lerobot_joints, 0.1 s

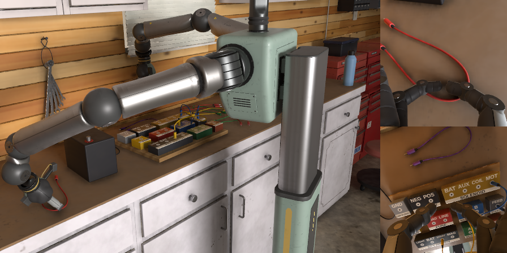R joints 110 12 -133 50 -75 38 -119, 688 -239 202, -2 -5 -100, -44 -90 5, 23, tips 0 -21 145, 23 102 129, 0 19 146, -23 98 133. L joints 77 60 -107 50 -53 48 84, 564 485 8, 17 -58 -80, -97 3 -23, 4, tips 0 12 129, 23 -99 132, 0 -10 130, -23 -102 129. Torso joints 829. Base. Camera -381 1207 658, 47 -82 -33, -87 -50 -2
{"right_j1.pos": 110.1, "right_j2.pos": 11.7, "right_j3.pos": -133.2, "right_j4.pos": 49.8, "right_j5.pos": -75.3, "right_j6.pos": 38.4, "right_j7.pos": -119.2, "right_grip.pos": 18, "right_thumb_x.pos": 0.0, "right_thumb_y.pos": -21.4, "right_thumb_z.pos": 144.9, "right_index_x.pos": 23.0, "right_index_y.pos": 102.4, "right_index_z.pos": 129.4, "right_middle_x.pos": 0.0, "right_middle_y.pos": 19.5, "right_middle_z.pos": 146.5, "right_ring_x.pos": -23.0, "right_ring_y.pos": 98.0, "right_ring_z.pos": 133.2, "left_j1.pos": 76.7, "left_j2.pos": 59.6, "left_j3.pos": -107.2, "left_j4.pos": 50.3, "left_j5.pos": -52.8, "left_j6.pos": 48.3, "left_j7.pos": 84.4, "left_grip.pos": 3, "left_thumb_x.pos": 0.0, "left_thumb_y.pos": 12.3, "left_thumb_z.pos": 128.9, "left_index_x.pos": 23.0, "left_index_y.pos": -99.5, "left_index_z.pos": 131.9, "left_middle_x.pos": 0.0, "left_middle_y.pos": -9.7, "left_middle_z.pos": 130.2, "left_ring_x.pos": -23.0, "left_ring_y.pos": -102.4, "left_ring_z.pos": 129.2, "t1.pos": 829.4, "forward.pos": 0.0, "left.pos": 0.0, "turn_left.pos": 0.0}

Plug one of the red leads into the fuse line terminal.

{"right_j1.pos": 110.1, "right_j2.pos": 11.6, "right_j3.pos": -133.3, "right_j4.pos": 49.6, "right_j5.pos": -75.3, "right_j6.pos": 38.5, "right_j7.pos": -119.2, "right_grip.pos": 19, "right_thumb_x.pos": 0.0, "right_thumb_y.pos": -21.3, "right_thumb_z.pos": 145.3, "right_index_x.pos": 23.0, "right_index_y.pos": 102.5, "right_index_z.pos": 129.2, "right_middle_x.pos": 0.0, "right_middle_y.pos": 20.4, "right_middle_z.pos": 146.1, "right_ring_x.pos": -23.0, "right_ring_y.pos": 102.7, "right_ring_z.pos": 128.5, "left_j1.pos": 76.6, "left_j2.pos": 61.5, "left_j3.pos": -108.4, "left_j4.pos": 49.9, "left_j5.pos": -53.3, "left_j6.pos": 50.0, "left_j7.pos": 81.8, "left_grip.pos": 5, "left_thumb_x.pos": 0.0, "left_thumb_y.pos": 13.9, "left_thumb_z.pos": 129.7, "left_index_x.pos": 23.0, "left_index_y.pos": -103.6, "left_index_z.pos": 128.0, "left_middle_x.pos": 0.0, "left_middle_y.pos": -10.4, "left_middle_z.pos": 130.5, "left_ring_x.pos": -23.0, "left_ring_y.pos": -102.2, "left_ring_z.pos": 129.4, "t1.pos": 829.2, "forward.pos": 0.0, "left.pos": 0.0, "turn_left.pos": 0.0}
